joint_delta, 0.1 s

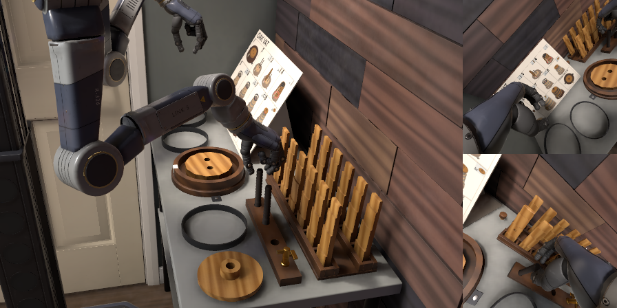R joints 73 14 -104 100 -8 -66 36, 446 -110 116, 0 0 -100, 100 -1 0, 26, tips 15 26 125, 23 67 125, 6 67 125, -10 40 66, -21 39 60. L joints 29 10 20 122 33 -111 -49, 351 337 266, 0 0 -100, -95 31 0, 24, tips 15 -27 125, 24 -67 126, 6 -66 125, -10 -40 66, -21 -39 60. Torso joints 789. Base. Camera 149 -1027 703, 21 84 -50, 97 -23 3

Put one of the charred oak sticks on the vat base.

R509503484479495522514489t500506500i500495500m500495500r500500500l500500500 L500500500500500500500499t500500500i500500499m500500500r499500500l500500500 B500500500
